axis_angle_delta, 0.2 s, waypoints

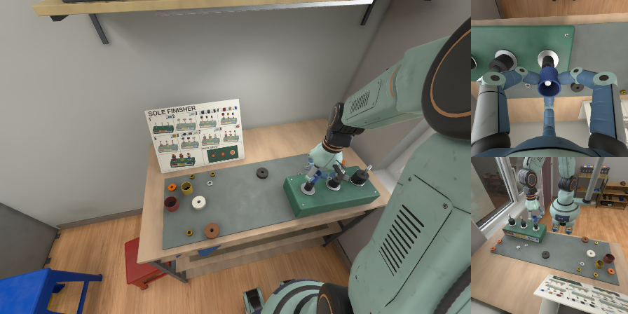R 353 -162 993, -1 1 -100, 53 85 0, 29, tips 0 -24 132, 20 11 132, -19 10 132. Base. Camera 48 194 1534, 63 -13 -76, -21 -98 0

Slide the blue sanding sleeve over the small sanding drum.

position: 0.0 0.0 -1.3; rotation: -0.35 -0.94 0.01 0.2; gripper: 1.5; thumb: 0.0 0.4 -0.2; index: -0.6 -0.3 -0.3; middle: 0.5 -0.3 -0.3
base: 0.0 0.0 0.0
